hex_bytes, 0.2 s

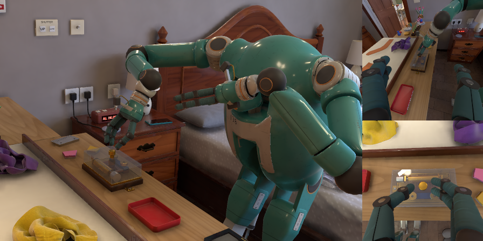R -179 512 1307, -43 82 -37, -64 1 77, 33, tips 0 -25 145, 12 25 147, -12 25 147. L 63 324 1170, -75 42 52, 63 17 76, 126, tips 0 75 145, 12 -74 147, -12 -74 147. Base. Camera 630, 2 31 95, 100 -7 0

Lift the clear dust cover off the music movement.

77C7FA8CF800800800B94800800800800800800800800800800800800800800800000800800800800800800800800800800800800
